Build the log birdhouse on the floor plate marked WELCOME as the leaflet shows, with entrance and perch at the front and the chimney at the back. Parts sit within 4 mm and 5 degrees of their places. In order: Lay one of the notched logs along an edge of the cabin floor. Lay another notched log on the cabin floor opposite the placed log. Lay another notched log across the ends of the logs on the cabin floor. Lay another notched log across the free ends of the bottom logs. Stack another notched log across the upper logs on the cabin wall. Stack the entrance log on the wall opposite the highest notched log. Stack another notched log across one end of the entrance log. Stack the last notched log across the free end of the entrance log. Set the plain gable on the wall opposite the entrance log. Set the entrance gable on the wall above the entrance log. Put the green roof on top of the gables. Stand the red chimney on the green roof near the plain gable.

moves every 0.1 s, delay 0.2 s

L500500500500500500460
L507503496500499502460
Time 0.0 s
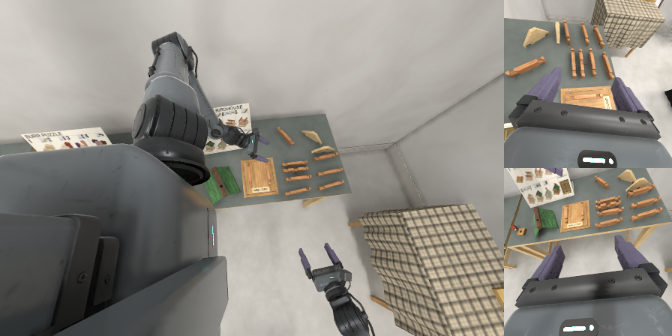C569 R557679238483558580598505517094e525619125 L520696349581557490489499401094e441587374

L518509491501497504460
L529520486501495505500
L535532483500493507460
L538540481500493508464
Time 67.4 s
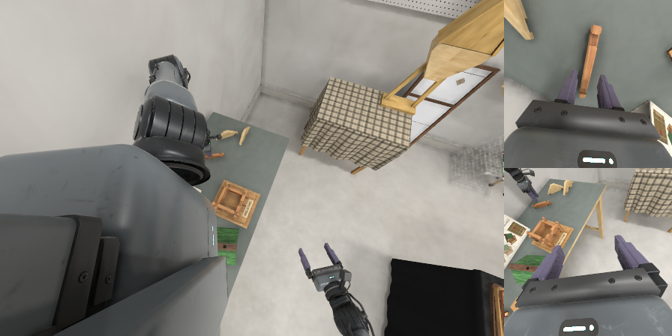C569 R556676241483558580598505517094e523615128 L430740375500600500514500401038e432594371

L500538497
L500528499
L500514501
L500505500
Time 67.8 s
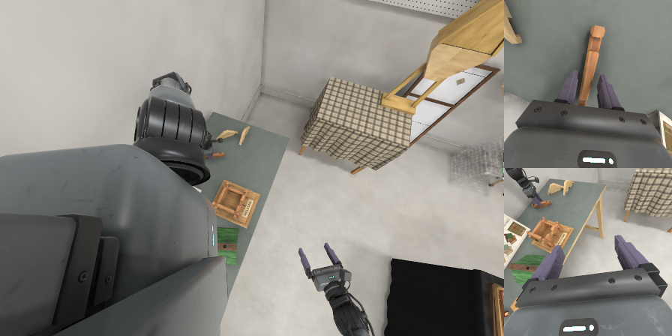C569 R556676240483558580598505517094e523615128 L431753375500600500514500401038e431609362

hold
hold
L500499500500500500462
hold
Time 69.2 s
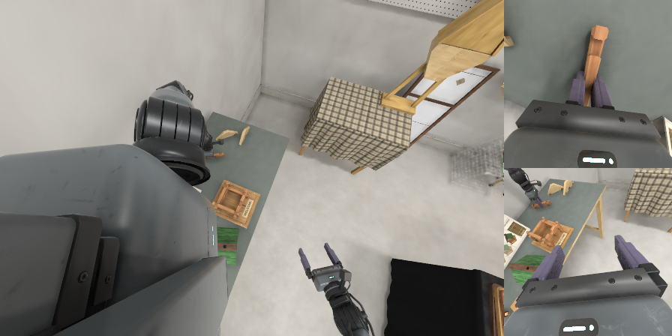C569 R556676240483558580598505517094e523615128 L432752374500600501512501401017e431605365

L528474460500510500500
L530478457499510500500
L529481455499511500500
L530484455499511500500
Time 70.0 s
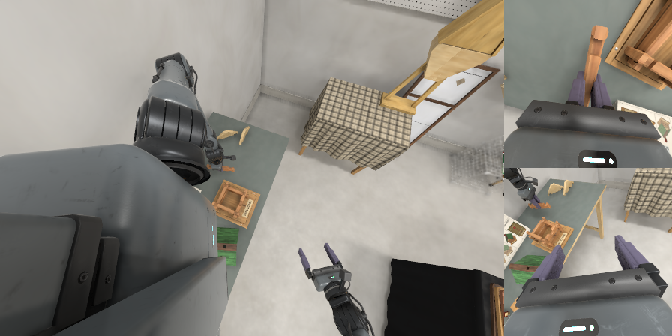C569 R556676241483558580598505517094e523615128 L455733340500600501483501401017e438596372

L530495456500511500500
L528498460500510500500
L521504468499508500500
L514508480500505500500
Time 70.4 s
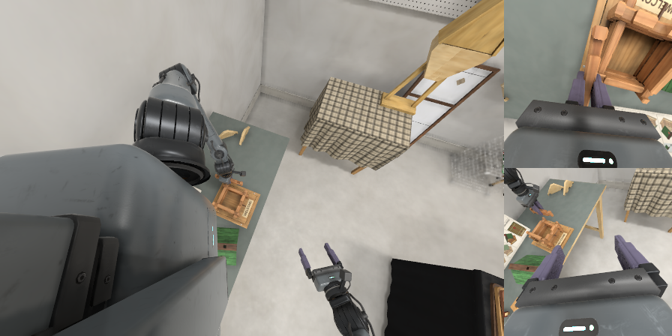C569 R556676241483558580598505517094e523615128 L468729320500600500467500406017e438605367

L507506490500502500500
hold
hold
hold
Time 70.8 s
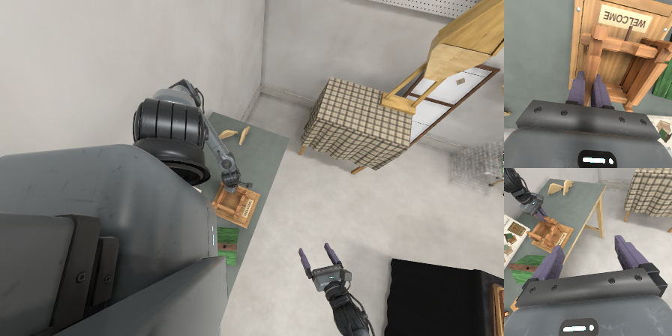C569 R556676240483558580598505517094e523615128 L474731313500600500461500408017e439611363

hold
L500502500
L500505500501500499500
L500506500
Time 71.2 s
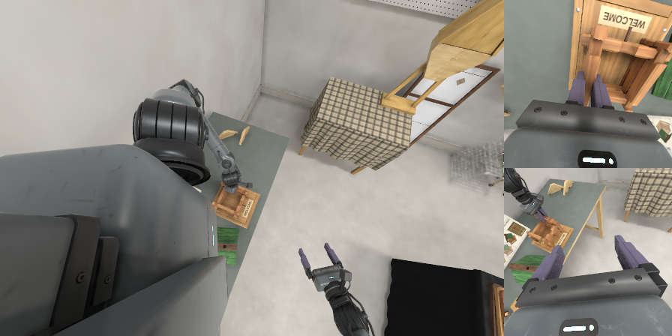C569 R556676241483558580598505517094e523615128 L473732313500600500461500408017e438611363

L499505500
L500505501
L500505500
L500505500
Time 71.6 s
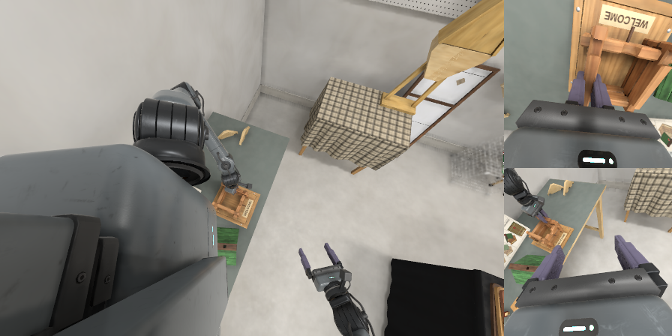C569 R556676241483558580598505517094e523615128 L473734313501600501461501408017e438612362

L500505500
L500505500
L500506500
L500506500
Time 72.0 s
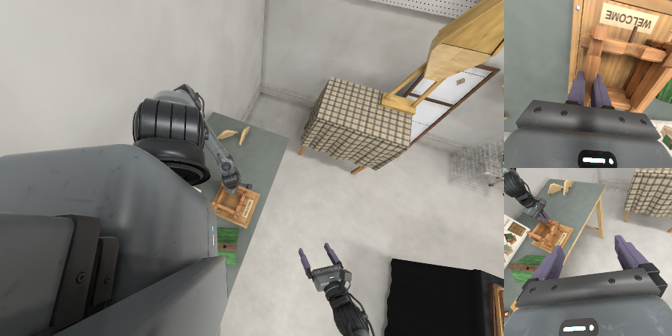C569 R556676241483558580598505517094e523615128 L473736313501600501461501408017e438614361

L500504500
L500502500
hold
hold
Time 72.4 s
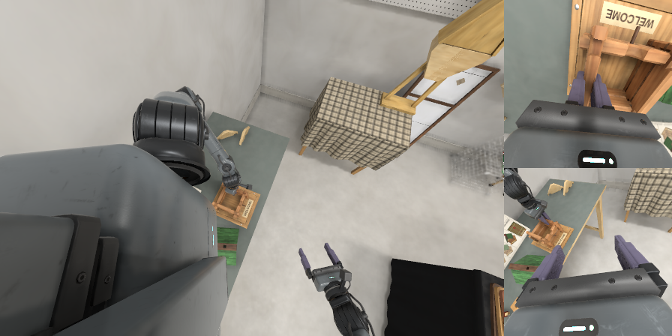C569 R556676241483558580598505517094e523615128 L473738313500600501461501408017e438615360

L500500500500500500500
hold
hold
hold
L500500500500500500518
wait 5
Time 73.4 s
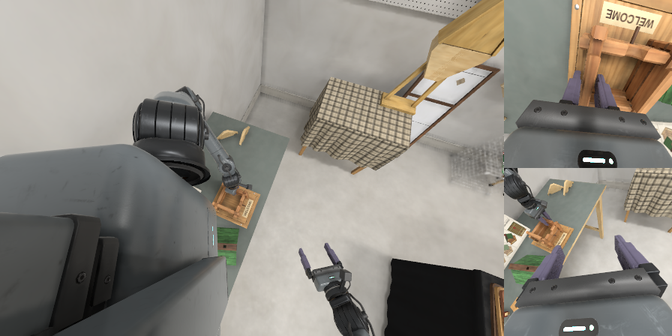C569 R556676241483558580598505517094e523615128 L473738313500600501461501408035e438615360

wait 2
L500485500
L500468500
L501454502
L500445500
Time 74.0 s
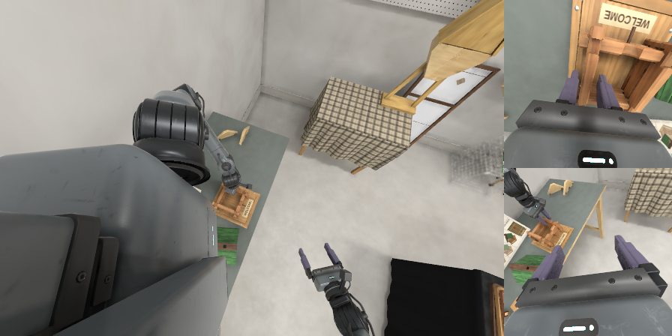C569 R556676240483558580598505517094e523615128 L473733313500600501461501408035e438613361

L500441500
L500443500
L500451500
L500461500
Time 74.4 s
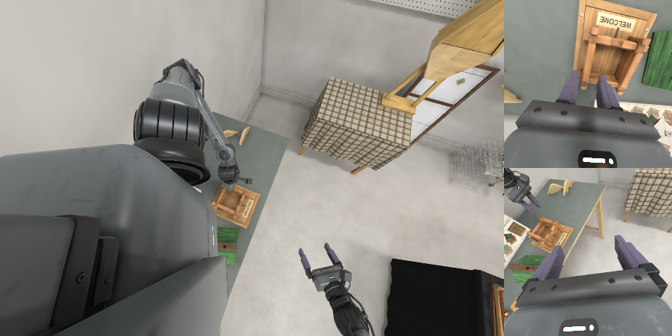C569 R556676241483558580598505517094e523615128 L473707313501600501461501408035e443595374

L499478500500500500500
hold
hold
hold
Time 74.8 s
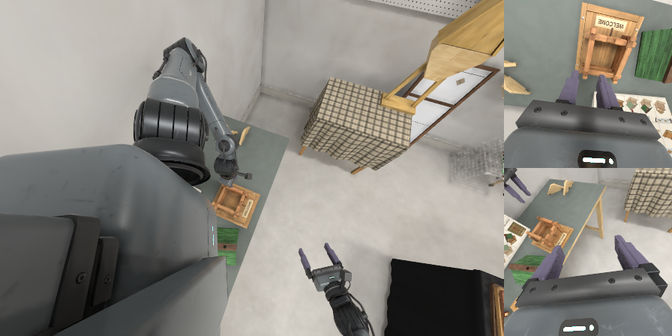C569 R556676241483558580598505517094e523615128 L473696313501600501460501408035e446587377

B499500499
B492504491
L500500500 B480510478
B466516463
B456521452
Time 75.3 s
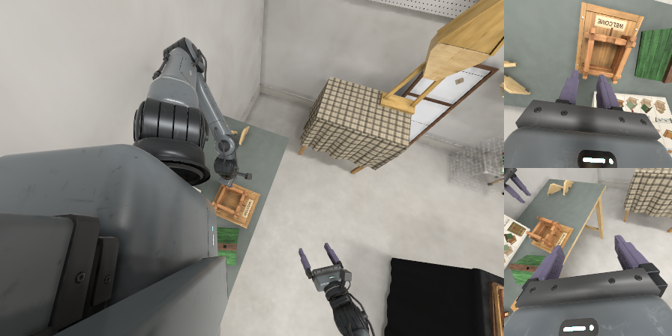C569 R555675240484558580599505516094e517615128 L473696313501600501459501409035e446587379

B452523447
B453523448
B458520454
B468515465
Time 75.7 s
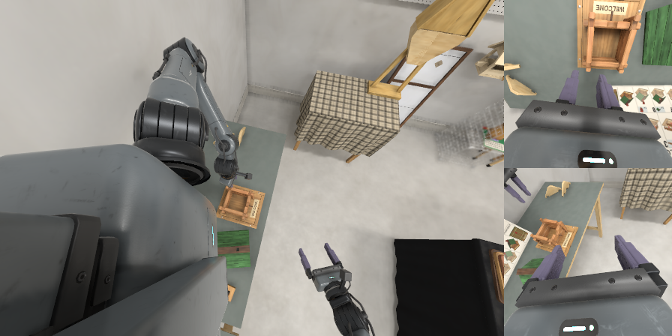C569 R556677236483558580598505517094e523616124 L474697309501600501460501408035e447588373

B482507480
hold
hold
hold
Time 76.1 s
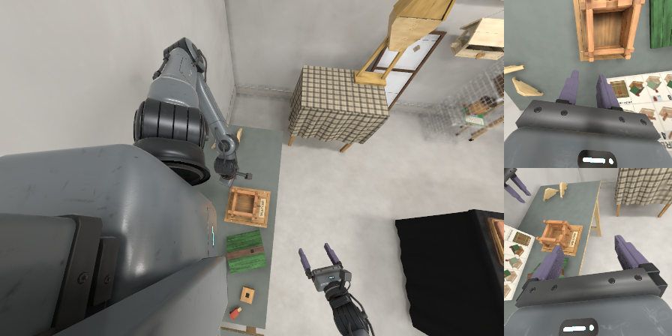C569 R559677238483558580598505517094e527616125 L476697310501600501461501408035e449588374

hold
hold
hold
L494500513499495499503
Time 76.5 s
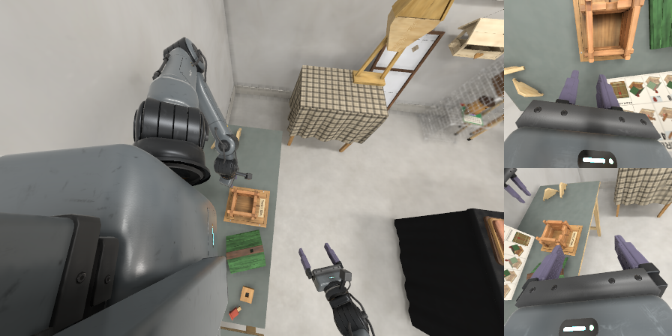C569 R560677238482558580598505518094e528616126 L477697310501600501461501408035e449589374

L487502527499490497500
L482508542499486495500
L480515548498483494500
L479518552499483494500
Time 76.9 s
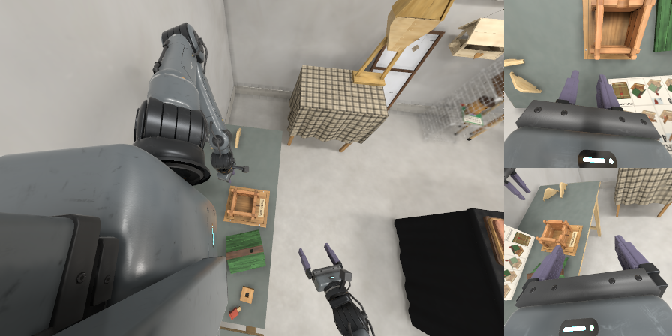C569 R560677238482558580598505518094e528616126 L473698317503600500471501404035e451580376

L479520552499482494500
L479522552500482493500
L479523552500483493500
L479523551500483494500
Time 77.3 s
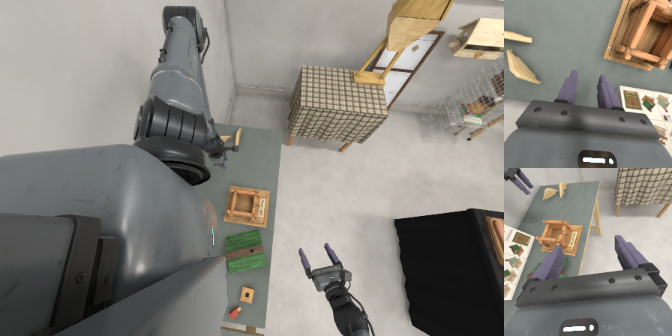C569 R560677238482558580598505518094e528616126 L463708343514599501501501400038e455571378

L480524551501482494500
L480525550502482495500
L481525551502483495500
L483526552502483494500
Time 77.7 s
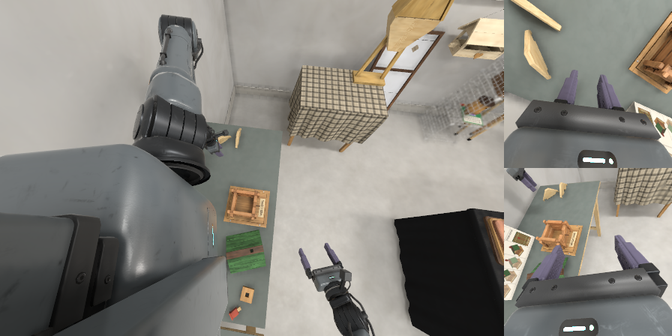C569 R560677238482558580598505518094e528617126 L453719365522597506528500404038e448577376

L483527551503484495500
L485527548503485496500
L488527545503486496500
L494523535502490497500
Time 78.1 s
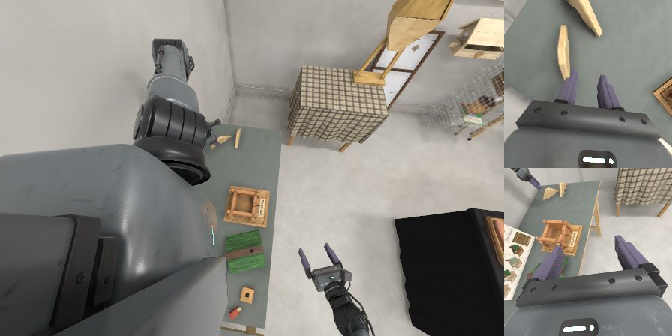C569 R560677238482558580598505518094e528616126 L447729385526596514548500412038e441586372

L499519524502494499500
L502511513502497500500
hold
hold
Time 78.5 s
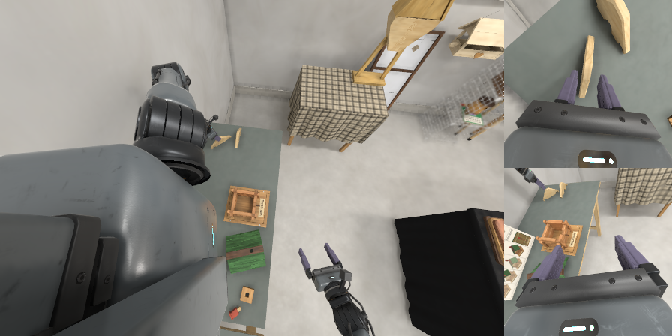C569 R560677238482558580598505518094e528616126 L445739399528594520559500419038e435601365

L500499500500500500500
hold
L501502501
L504512503
L507523505500499500500
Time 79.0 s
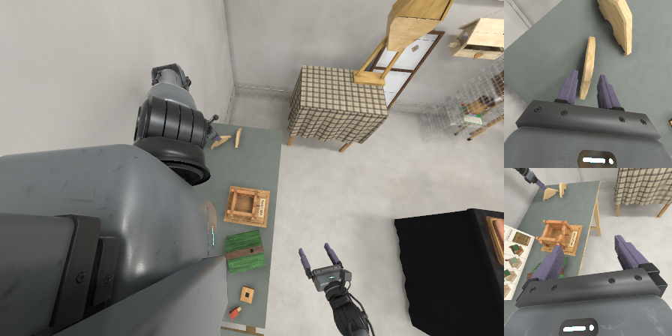C569 R560677238482558580598505518094e528616126 L445738399527594520559500419038e435601364

L508528505
L508528506
L507523505500500500500
L505516503
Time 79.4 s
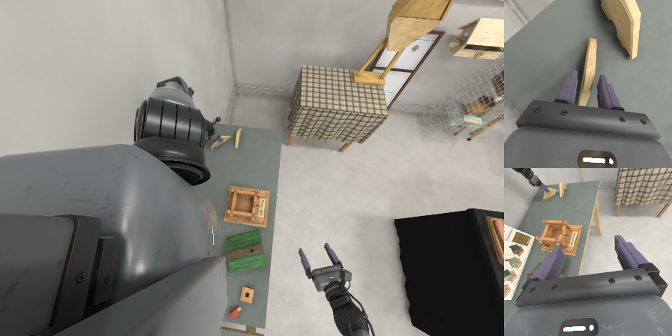C569 R560677238482558580598505518094e528616126 L448748401527594520560500420038e437615356

L502508502
hold
hold
L500500501
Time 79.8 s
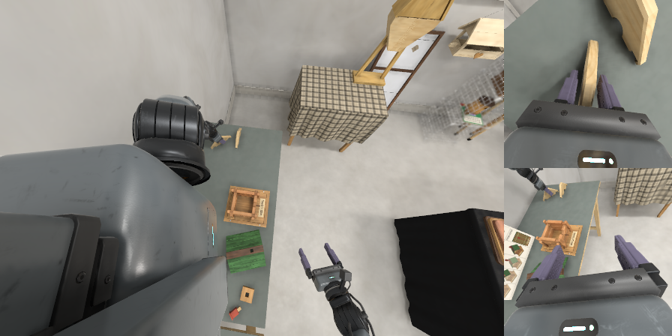C569 R560677238482558580598505518094e528616126 L449754402528594520560500420038e440622351

hold
L500500500500500500462
hold
hold
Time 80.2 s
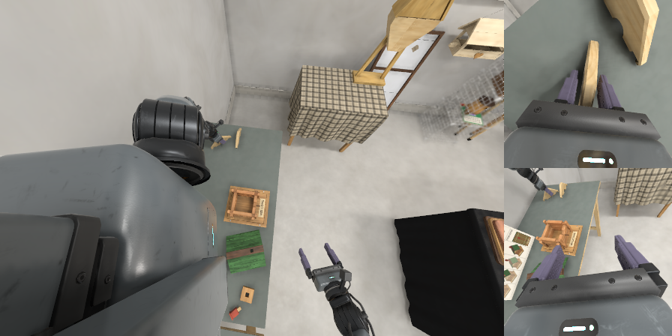C569 R560677238482558580598505518094e528616126 L449754402527594520560500420038e440622351

hold
hold
hold
hold
hold
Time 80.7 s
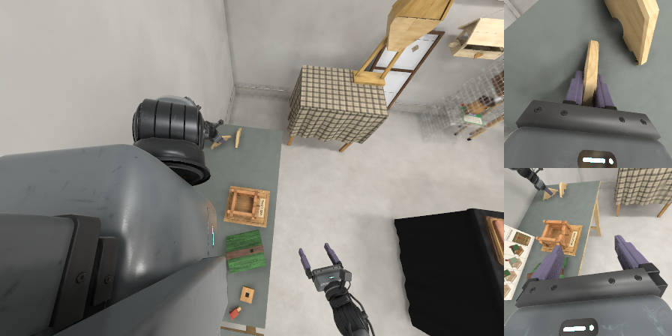C569 R560677238482558580598505518094e528616126 L449754402527594520560500420021e440622351

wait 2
L501489495500499500500
L503477487500497500500
L506472476500494500500
L511474462500492499500
L513477451500491499500
